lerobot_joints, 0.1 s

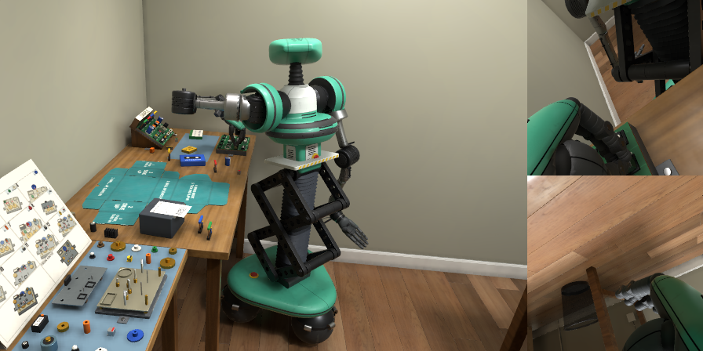R joints -23 8 0 50 0 -80 40, -201 -287 451, -95 32 -1, -20 -63 -75, 96, tips 15 -12 123, 21 106 124, 4 106 125, -13 107 122, -28 104 102. L joints 100 46 -102 112 122 -68 -80, 353 64 854, 1 0 -100, 71 70 1, 0, tips 15 -40 124, 23 -48 124, 7 -49 124, -10 -42 59, -22 -41 54. Torso joints 207. Base. Camera -1123 1292 1546, 66 -64 -41, -67 -74 7
{"right_j1.pos": -22.5, "right_j2.pos": 8.1, "right_j3.pos": -0.3, "right_j4.pos": 50.0, "right_j5.pos": -0.1, "right_j6.pos": -79.9, "right_j7.pos": 40.4, "right_grip.pos": 100, "right_thumb_x.pos": 15.0, "right_thumb_y.pos": -12.1, "right_thumb_z.pos": 123.0, "right_index_x.pos": 21.1, "right_index_y.pos": 105.7, "right_index_z.pos": 124.2, "right_middle_x.pos": 4.0, "right_middle_y.pos": 106.4, "right_middle_z.pos": 125.3, "right_ring_x.pos": -12.5, "right_ring_y.pos": 106.8, "right_ring_z.pos": 121.6, "right_little_x.pos": -28.1, "right_little_y.pos": 104.4, "right_little_z.pos": 102.2, "left_j1.pos": 99.8, "left_j2.pos": 45.7, "left_j3.pos": -102.2, "left_j4.pos": 111.7, "left_j5.pos": 122.2, "left_j6.pos": -68.0, "left_j7.pos": -80.0, "left_grip.pos": 0, "left_thumb_x.pos": 14.5, "left_thumb_y.pos": -40.4, "left_thumb_z.pos": 123.9, "left_index_x.pos": 23.2, "left_index_y.pos": -48.0, "left_index_z.pos": 124.0, "left_middle_x.pos": 6.6, "left_middle_y.pos": -48.9, "left_middle_z.pos": 124.4, "left_ring_x.pos": -10.1, "left_ring_y.pos": -41.7, "left_ring_z.pos": 59.2, "left_little_x.pos": -21.6, "left_little_y.pos": -40.8, "left_little_z.pos": 53.6, "t1.pos": 207.0, "forward.pos": 0.0, "left.pos": 0.0, "turn_left.pos": 0.0}

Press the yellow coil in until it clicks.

{"right_j1.pos": -22.8, "right_j2.pos": 8.1, "right_j3.pos": -0.2, "right_j4.pos": 50.9, "right_j5.pos": 0.0, "right_j6.pos": -80.5, "right_j7.pos": 40.4, "right_grip.pos": 100, "right_thumb_x.pos": 14.9, "right_thumb_y.pos": -12.0, "right_thumb_z.pos": 123.1, "right_index_x.pos": 21.1, "right_index_y.pos": 105.6, "right_index_z.pos": 124.2, "right_middle_x.pos": 3.9, "right_middle_y.pos": 106.3, "right_middle_z.pos": 125.3, "right_ring_x.pos": -12.6, "right_ring_y.pos": 106.7, "right_ring_z.pos": 121.6, "right_little_x.pos": -28.1, "right_little_y.pos": 104.4, "right_little_z.pos": 102.2, "left_j1.pos": 98.5, "left_j2.pos": 45.1, "left_j3.pos": -103.2, "left_j4.pos": 111.0, "left_j5.pos": 121.1, "left_j6.pos": -67.0, "left_j7.pos": -80.5, "left_grip.pos": 0, "left_thumb_x.pos": 15.5, "left_thumb_y.pos": -47.4, "left_thumb_z.pos": 121.9, "left_index_x.pos": 22.2, "left_index_y.pos": -46.0, "left_index_z.pos": 124.0, "left_middle_x.pos": 5.6, "left_middle_y.pos": -46.9, "left_middle_z.pos": 123.4, "left_ring_x.pos": -10.3, "left_ring_y.pos": -42.1, "left_ring_z.pos": 57.9, "left_little_x.pos": -21.6, "left_little_y.pos": -41.8, "left_little_z.pos": 51.6, "t1.pos": 205.8, "forward.pos": 0.1, "left.pos": 0.0, "turn_left.pos": 0.0}
